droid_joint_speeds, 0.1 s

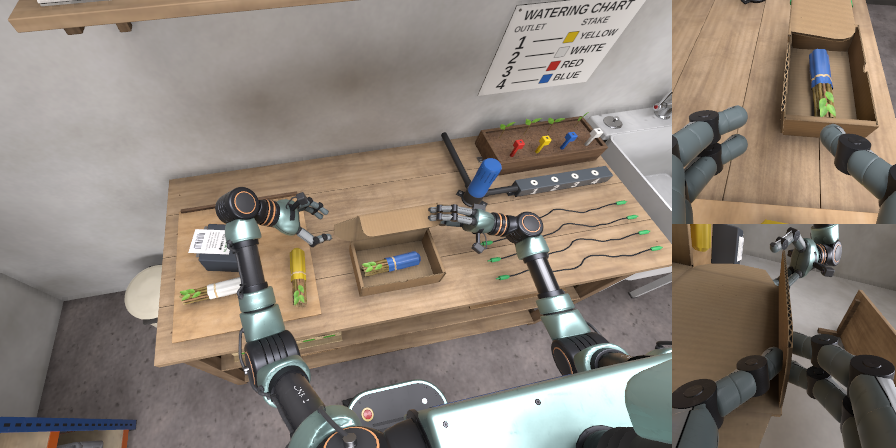R joints 9 12 92 104 -71 -96, 539 -86 205, 30 95 9, -28 0 96, 0, tips 0 -7 144, 12 8 146, -12 5 146. L joints 35 20 82 72 -107 20, 570 195 196, 4 -77 -64, -100 -3 -3, 52, tips 0 35 145, 12 -34 146, -12 -34 147. Torso joints 748. Base. Camera 139 252 922, 50 -10 -86, -20 -98 0

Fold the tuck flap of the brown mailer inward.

[0.07, -0.05, -0.28, 0.22, -0.13, -0.85, 1.00, 0.000, 0.000, 0.000, 0.000, 0.000, 0.000, 0.000, 0.000, 0.000, 0.00, 0.00, 0.00, 0.00, 0.00, 0.00, 0.59, 0.000, 0.000, 0.000, 0.000, 0.000, 0.000, 0.000, 0.000, 0.000, 0.000, 0.000, 0.000, 0.00]
